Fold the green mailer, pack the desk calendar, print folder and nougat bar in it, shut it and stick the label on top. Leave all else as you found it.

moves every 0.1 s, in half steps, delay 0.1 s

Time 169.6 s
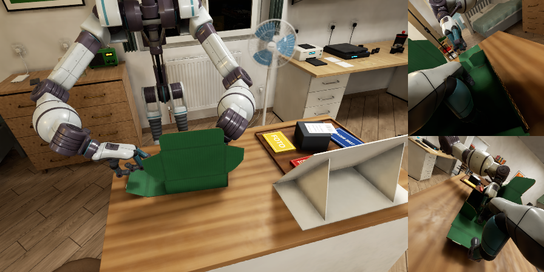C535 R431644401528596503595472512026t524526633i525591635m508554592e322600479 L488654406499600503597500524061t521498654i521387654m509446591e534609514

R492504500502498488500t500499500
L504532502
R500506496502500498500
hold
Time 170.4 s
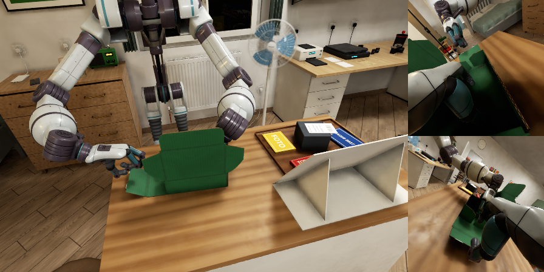C535 R429644401538593505592462513028t524525633i525591635m508554592e320602482 L488654406499600503597500523061t521498654i521387654m509446591e534609514

R502506496
R502508494
R502510494
hold
hold
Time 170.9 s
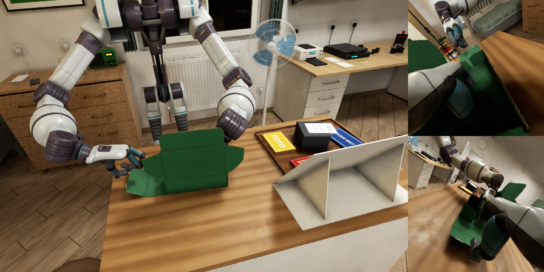C535 R429644401538593505592462513028t524525633i525591635m508554592e321602482 L488654406499600503597500523061t521498654i521387654m509446591e534609514

hold
Rt500500501i499501502
Rt501494510i498509512
Rt501481518i497523518
Rt499470517i498529514
Rt499470507i499522505
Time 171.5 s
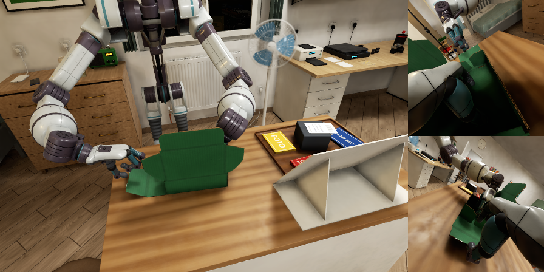C535 R429644401538593505592462513060t525505652i521617654m508554592e321602482 L488654406499600503597500523061t521498654i521387654m509446591e534609514

Rt497482500i500510500
Ri500505499
Rt498497499
hold
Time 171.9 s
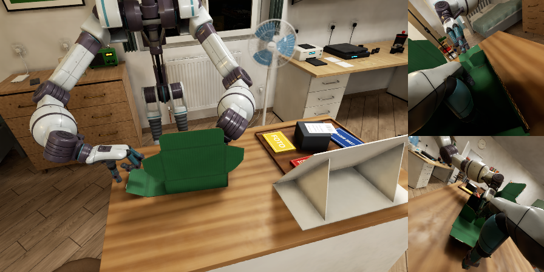C535 R429644401538593505592462513084t522487652i521629653m508554592e321602482 L488654406499600503597500523061t521498654i521387654m509446591e534609514

Rt500499500
hold
hold
hold
R506512496t500508502i500497501
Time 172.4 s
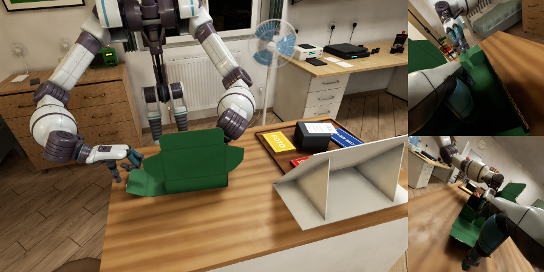C535 R429644401538593505592462513085t522486652i521629653m508554592e321602482 L488654406499600503597500523061t521498654i521387654m509446591e534609514

R512520496t500511502i500494502
R516524498t500513501i500491502
R518520498t499511500i500490501
R518516498t499509500i500490500
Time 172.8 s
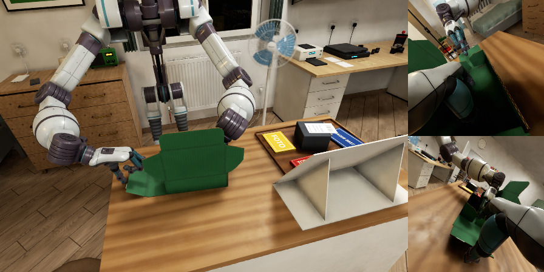C535 R431647401537593505592462513067t522499654i521620655m508554592e322604482 L488654405499600503597500523061t521498654i521387654m509446591e534609514

R520512496t500509499i500491499
R518510496t500510500i500491500
R518508498t500498500i500491500
R518508498i500490500
